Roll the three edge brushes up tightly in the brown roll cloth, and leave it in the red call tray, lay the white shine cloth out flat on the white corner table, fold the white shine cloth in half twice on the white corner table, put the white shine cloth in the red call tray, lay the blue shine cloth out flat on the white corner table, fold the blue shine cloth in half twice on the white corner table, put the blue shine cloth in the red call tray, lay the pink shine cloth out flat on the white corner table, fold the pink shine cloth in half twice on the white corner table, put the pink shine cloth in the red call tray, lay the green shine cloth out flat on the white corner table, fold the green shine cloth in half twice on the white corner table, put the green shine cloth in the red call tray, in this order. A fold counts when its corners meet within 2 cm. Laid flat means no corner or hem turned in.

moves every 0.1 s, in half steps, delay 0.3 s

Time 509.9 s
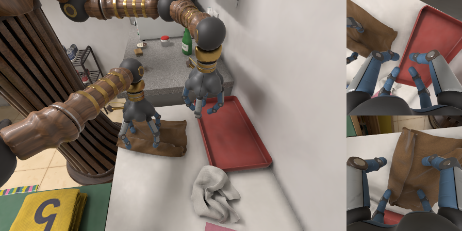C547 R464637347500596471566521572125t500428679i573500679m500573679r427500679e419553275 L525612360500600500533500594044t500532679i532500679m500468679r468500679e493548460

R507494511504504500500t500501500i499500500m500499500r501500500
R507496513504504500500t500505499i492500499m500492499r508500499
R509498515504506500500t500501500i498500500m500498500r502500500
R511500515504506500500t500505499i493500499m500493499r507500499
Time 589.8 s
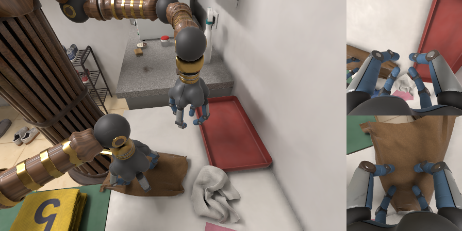C547 R464643308501600505582496557080t500451678i549500678m500550679r450500678e374571252 L511613349500600499549501587043t500531679i532500679m500469679r468500679e492548452

Rt500493501i508501501m500504500r490500501
R500502498500500500500t500493501i507501500r490501501
R500502498t500492500i508501500m500504500r489501501
R498502498t500492500i507501500m500505500r489501501
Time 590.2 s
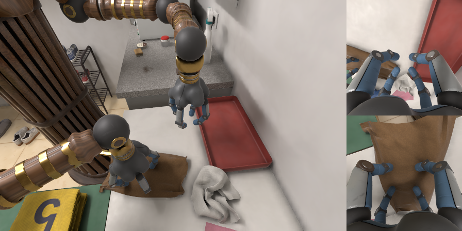C547 R464642307501600505582496557088t500445679i554500679m500554679r446499678e373571251 L511613349500600499549501587043t500531679i532500679m500469679r468500679e492548452

R498502498500500500500t500491500i508501500m500506500r489501501
R498502498t500494501i507501500m501506500r489501501
hold
Rt500501500i497500500m501496500r501500500
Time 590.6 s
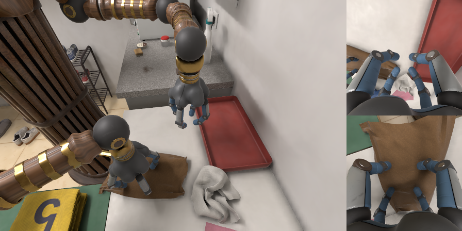C547 R464642306501600505582496557099t500438678i560500679m499557678r441500678e373571251 L511613349500600499549501587043t500531679i532500679m500469679r468500679e492548452

Rt500507499i488500498m501488498r511499498
Rt500512497i481500496m501481496r519499496
Rt500512498i483500497r517499497
Ri492500499m500492499r509500499
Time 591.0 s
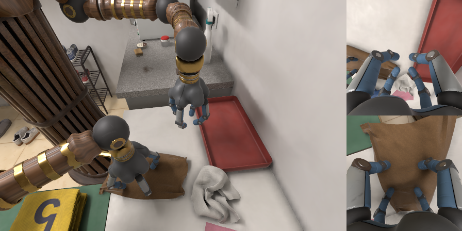C547 R464643306501600505582497557096t500439678i558500678m500555678r442501678e373570251 L511613349500600499549501587043t500531679i532500679m500469679r468500679e492548452

Rt500503501i498500501m500499501r502500501
Ri502500502m500501502r498500502
Rm500502502
Ri502500502m500502502r498500502
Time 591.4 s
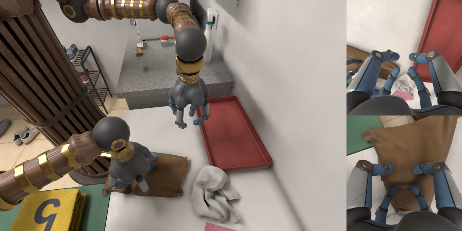C547 R464643306501600505582497557071t500451677i544500676m500541676r457500676e373571251 L511613349500600499549501587043t500531679i532500679m500469679r468500679e492548452

Rt500499501r498500501
Ri502500501m500501501r498500501
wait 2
Rt500499501m500501500
R498498502
R498498504r498500501
R500498504
R500498504
R498498504
R498498504500500498500t500497501i504500501m500505501r496500501
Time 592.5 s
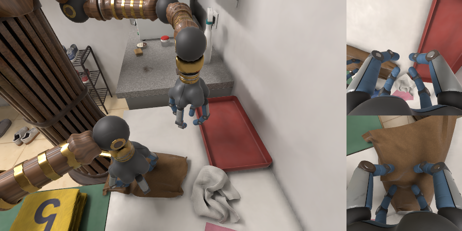C547 R464643306501600505582497557075t500450678i547500678m500545678r454500678e373571251 L511613349500600499549501587043t500531679i532500679m500469679r468500679e492548452

Rt500491501i511500501m500513501r488500501
Rt500487500i515500500m500518500r484500500
Rt500488500i513500500r485500500
R498500500498500500500t500491500r489500500
